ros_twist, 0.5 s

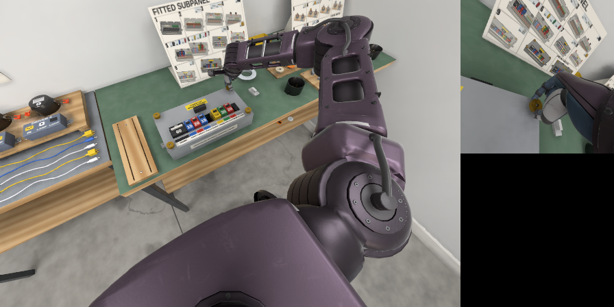R 599 -303 928, 1 0 -100, 93 -37 0, 6, tips 0 25 102, 16 50 104, 6 38 53, -9 36 47, -18 35 43. Base. Camera 108 -34 1374, 41 -23 -88, -50 -87 0

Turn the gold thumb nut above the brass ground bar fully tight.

twist: {linear: {x: 0.001, y: 0.001, z: 0.000}, angular: {x: 0.00, y: 0.00, z: -0.01}}
gripper: {position: 0.011}
thumb: {thumb_x: -0.049, thumb_y: -0.081, thumb_z: 0.037}
index: {index_x: -0.007, index_y: 0.065, index_z: 0.034}
middle: {middle_x: 0.000, middle_y: 0.000, middle_z: 0.000}
ring: {ring_x: 0.000, ring_y: 0.000, ring_z: 0.000}
little: {little_x: 0.000, little_y: 0.000, little_z: 0.000}
cmd_vel: {linear: {x: 0.000, y: 0.000}, angular: {z: 0.000}}
